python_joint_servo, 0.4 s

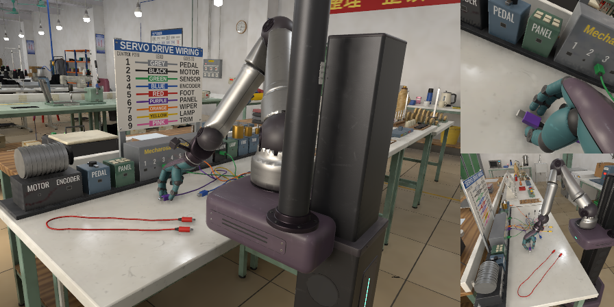R joints 50 46 43 130 11 -19 -27, 465 10 17, 2 29 -96, 100 -7 0, 25, tips 15 27 124, 24 66 125, 6 66 125, -10 40 66, -22 39 60. Torso joints 649. Base. Camera -305 611 403, 63 -74 -25, -75 -66 4
arm.servo_j([0.880, 0.802, 0.757, 2.266, 0.184, -0.338, -0.471])
arm.gripper.move(0.025)
arm.move_thumb(0.015, 0.027, 0.124)
arm.move_index(0.024, 0.066, 0.125)
arm.move_middle(0.006, 0.066, 0.125)
arm.move_ring(-0.010, 0.040, 0.066)
arm.move_little(-0.022, 0.039, 0.060)
torso.move(0.649)
base.move(0.000, 0.000, 0.000)

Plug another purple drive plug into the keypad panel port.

arm.servo_j([0.879, 0.805, 0.755, 2.267, 0.184, -0.338, -0.471])
arm.gripper.move(0.011)
arm.move_thumb(0.015, 0.034, 0.124)
arm.move_index(0.024, 0.058, 0.125)
arm.move_middle(0.007, 0.060, 0.125)
arm.move_little(-0.021, 0.040, 0.060)
